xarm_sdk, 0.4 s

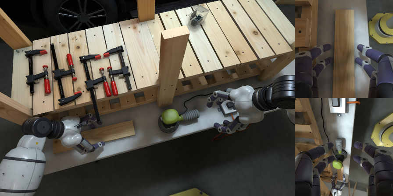R 663 -55 207, 14 30 -94, -96 -20 -21, 76, tips 29 -51 234, 29 51 234, -29 51 234, -29 -50 234. L 635 594 42, 8 -47 -88, -98 -17 0, 96, tips 29 62 234, 29 -59 234, -29 -60 234, -29 60 234. Camera 392 288 1047, 41 0 -91, -5 -100 -3
right.set_servo_cartesian([662.6, -54.8, 206.9, -167.7, 15.1, -74.9])
right.set_gripper_position(321)
right.move_thumb(29.4, -50.5, 234.4)
right.move_index(29.5, 51.3, 234.1)
right.move_middle(-29.5, 51.3, 234.3)
right.move_ring(-29.5, -50.3, 234.4)
left.set_servo_cartesian([634.6, 593.5, 42.1, 179.9, -28.2, -80.0])
left.set_gripper_position(404)
left.move_thumb(29.5, 62.0, 234.0)
left.move_index(29.5, -59.5, 234.2)
left.move_middle(-29.5, -59.9, 234.0)
left.move_ring(-29.5, 59.9, 233.9)

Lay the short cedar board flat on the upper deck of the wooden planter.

right.set_servo_cartesian([662.5, -55.1, 206.7, -167.7, 15.1, -74.9])
right.move_index(29.5, 52.1, 233.9)
right.move_middle(-29.5, 51.6, 234.1)
right.move_ring(-29.5, -50.0, 234.4)
left.set_servo_cartesian([634.5, 593.9, 39.9, 180.1, -28.0, -79.9])
left.set_gripper_position(354)
left.move_thumb(29.7, 51.2, 234.7)
left.move_index(29.5, -50.3, 234.9)
left.move_middle(-29.5, -50.5, 234.7)
left.move_ring(-29.5, 50.4, 234.7)
